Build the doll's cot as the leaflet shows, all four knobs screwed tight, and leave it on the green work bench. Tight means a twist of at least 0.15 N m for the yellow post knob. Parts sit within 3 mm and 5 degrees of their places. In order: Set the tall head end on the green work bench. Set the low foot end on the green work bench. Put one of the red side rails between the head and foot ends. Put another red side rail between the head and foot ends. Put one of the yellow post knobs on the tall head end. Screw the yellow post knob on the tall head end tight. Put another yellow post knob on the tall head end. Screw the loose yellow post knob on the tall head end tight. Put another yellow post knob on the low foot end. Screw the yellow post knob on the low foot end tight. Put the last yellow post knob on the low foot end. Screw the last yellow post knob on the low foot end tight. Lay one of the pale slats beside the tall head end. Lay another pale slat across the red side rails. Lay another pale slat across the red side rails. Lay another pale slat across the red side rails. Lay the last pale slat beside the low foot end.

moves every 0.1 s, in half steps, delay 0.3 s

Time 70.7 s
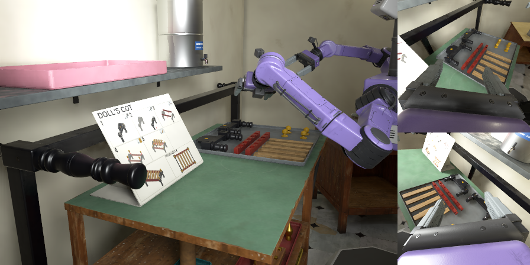C514 R603525658414544475456461581094e732514689 L541537547489545588599516505094e606561465

hold
R500496500 L500496500
R500490500e500490500 L500490500e500490500
R500478500e500478500 L500478500e500478500
R500466500e500464500 L500466500e502464500
R502454500e500456500 L502454500e500456500
R502444500e500450500 L500444500e498448500
R500440500e500448500 L500440500e496446502
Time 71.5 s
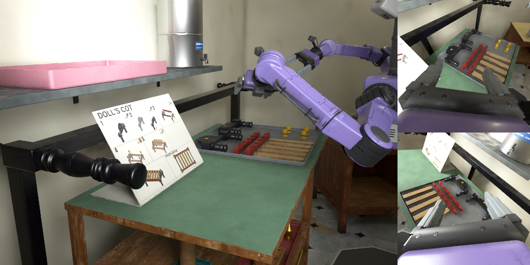C514 R603522658414544475456461581094e731510689 L541534547489545588599516505094e606558465

R500442500e498446500 L500442500e498446500
R500446500e500446500 L500446500e498448500
R500448500e500448500 L500448500e500448500
R500448500e500448500 L500448500e500448500
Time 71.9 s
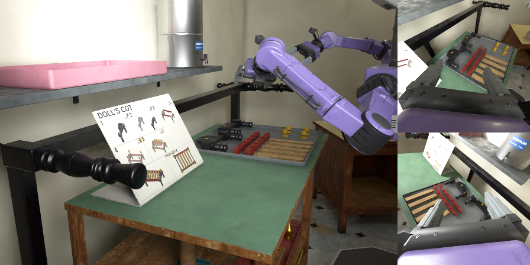C514 R603512658414544475456461581094e731500689 L541524547489545588599516505094e606548465

R500450500e500448500 L500448500e500448500
R500448500e500448500 L500448500e500448500
R500448500e500450500 L500448500e500450500
R500452500e500452500 L502452500e502452500
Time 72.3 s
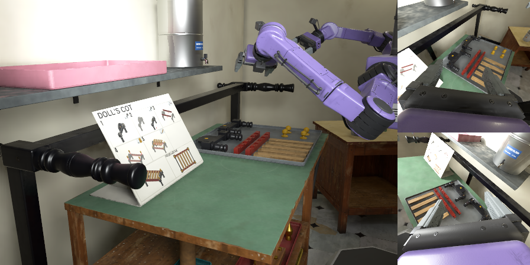C514 R603502658414544475456461581094e731491689 L541514547489545588599516505094e605538465

R500454500e500452500 L502452500e502452500
R500454500e500450500 L500452500e502452500
R500448502e500450500 L500450500e500448500
R500448500e500450500 L500450500e500450500
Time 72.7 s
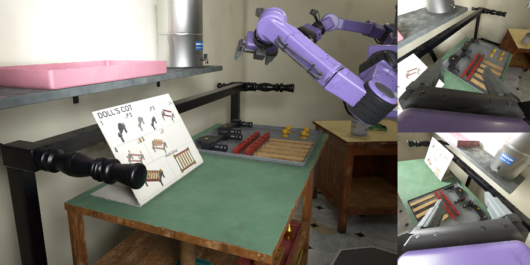C514 R603493658414544475456461581094e731481689 L541505547489545588599516505094e606529465

R500448500e500450500 L500450500e500450500
R502450500e500450500 L500450500e500450500
R502450500e502450500 L500450500e500450500
R500454500e502450500 L500452500e502450500
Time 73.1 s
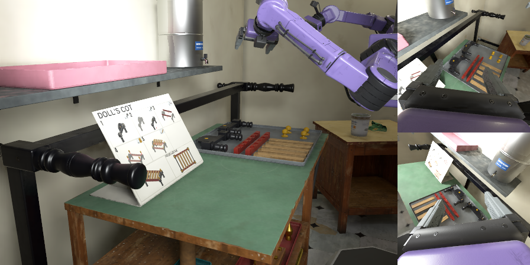C514 R603484658414544475456461581094e731472689 L541496547489545588599516505094e606520465

R500460500e500452500 L500460500e504454498
R500472500e500462500 L500472500e504466498
R500484500 L500486500e504482498
R500494500 L500494500
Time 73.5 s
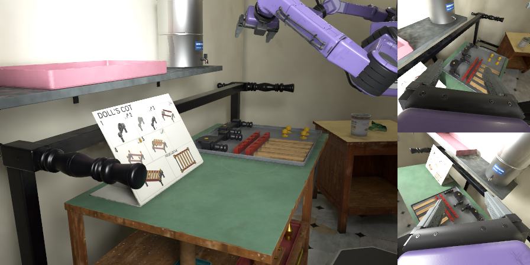C514 R603475658414544475456461581094e731463689 L541487547489545588599516505094e606510465

hold
hold
hold
R490494519501504510500 L498510518491496493500
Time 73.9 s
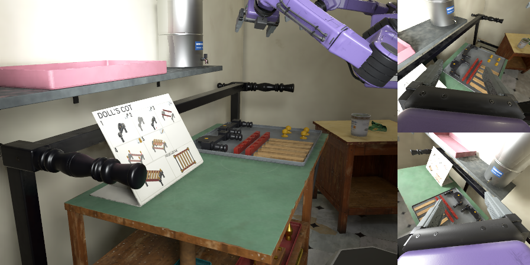C514 R603472658414544475456461581094e732460689 L541484547489545588599516505094e606508464

R478492544504510520500 L496526540481488486500
R465492581507518537500 L493550574466478477500
R459496603508522547500 L489570599454468472500
R467506599504518545500 L492580608452464474500
R481518581503512536500e503532512 L495580604456462480500
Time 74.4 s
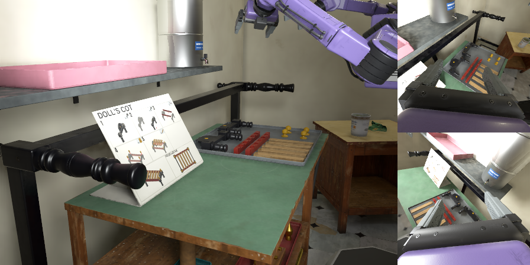C514 R600471663410538479462456581094e732462689 L540487551487552584599511508094e603503465

R493542562498510524500 L498582596463460489500
R502566550493510511500 L502586597468456495500
R508600549484514497500 L506592595476456502500
R514630551475520484500 L508596591485458507500
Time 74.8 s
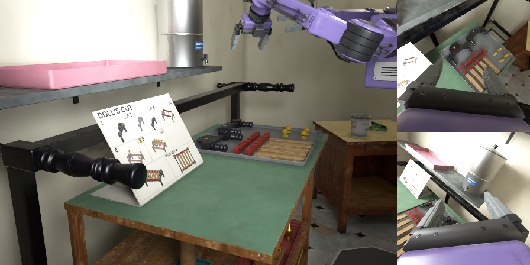C514 R595472678402516489482447583094e733466691 L539500569483574565597500526094e594492470

R522652550466528471500 L507598579495462512500
R532662545459538462500 L508602567505464514500
R545662538456548456500 L508604549517470516500
R557662535452558454500 L511606531527476512500
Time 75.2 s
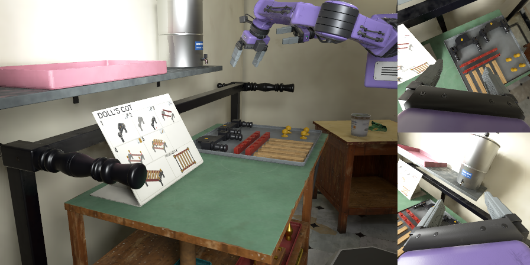C514 R596493689401517498491457590094e734482695 L539519588467584543584506553094e582479486

R572654530452564452500 L515590515531484509500
R584646525454568454500 L516568505528492504500
R581620517463560461500 L512540501518496502500
R565588510475548470500
